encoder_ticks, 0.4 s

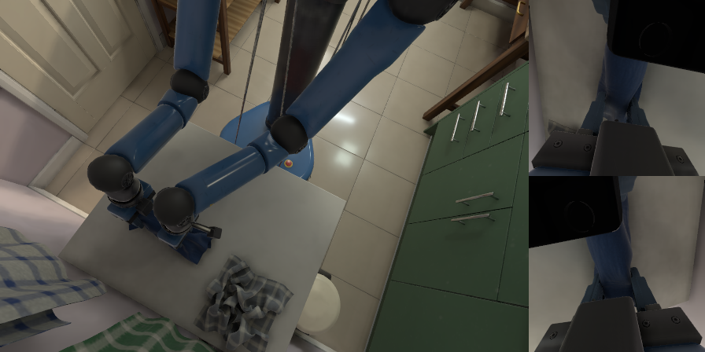R joints -6 30 85 2 -101 -84, 645 -146 831, 23 6 -97, 97 0 23, 44. L joints -24 38 71 -3 -95 -67, 645 -28 830, 23 -5 -97, -97 0 -23, 37. Torso joints 579. Base. Camera 605 140 1521, -30 -6 -95, -45 89 8
1976,2391,3012,2068,894,1096,44,1771,2479,2855,2016,962,1289,37,579,0,0,2048

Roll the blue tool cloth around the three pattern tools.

1976,2390,3015,2068,893,1097,44,1771,2478,2855,2016,963,1289,34,579,0,0,2048
